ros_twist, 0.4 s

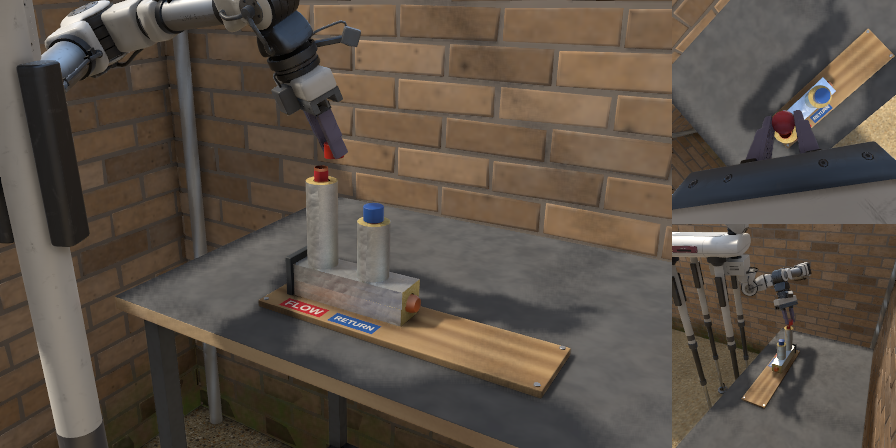R 506 -361 250, 24 -32 -92, -80 -61 0, 28. Base. Camera -423 -567 483, 92 20 -35, 21 -98 -2

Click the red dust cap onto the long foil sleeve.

twist: {linear: {x: -0.016, y: 0.033, z: -0.045}, angular: {x: 0.02, y: 0.01, z: -0.02}}
gripper: {position: 0.000}
cmd_vel: {linear: {x: 0.000, y: 0.000}, angular: {z: 0.000}}
